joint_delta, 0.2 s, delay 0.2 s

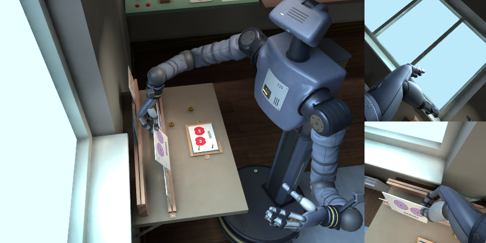R joints 49 41 -38 105 58 -92 77, 569 -167 259, -19 53 -83, 85 -33 -41, 0, tips 15 41 124, 23 55 125, 6 54 125, -9 41 57, -21 40 52. L joints -3 12 62 128 104 -70 36, 392 380 443, 48 -87 13, -83 -50 -26, 96, tips 15 12 123, 21 -106 124, 4 -106 125, -13 -107 122, -28 -104 102. Torso joints 784. Camera 826 687 1313, -27 -60 -75, -90 43 -2

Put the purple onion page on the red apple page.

R444577565528675405534500t502514495i499493497m500495498r499501499l500502498
